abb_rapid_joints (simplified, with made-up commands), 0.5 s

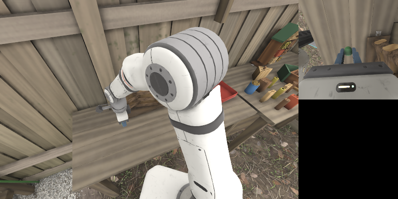R joints -58 24 114 0 42 110, 311 402 130, 0 0 -100, 79 61 0, 25. Torso joints 534. Base. Head 16 48. Camera -1 171 713, 64 18 -74, 27 -96 0
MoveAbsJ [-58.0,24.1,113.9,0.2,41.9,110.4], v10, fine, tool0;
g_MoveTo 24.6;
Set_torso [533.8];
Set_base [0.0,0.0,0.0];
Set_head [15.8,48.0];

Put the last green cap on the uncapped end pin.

MoveAbsJ [-53.8,25.9,93.5,0.1,60.7,106.4], v300, fine, tool0;
g_MoveTo 13.0;
Set_head [15.7,48.0];
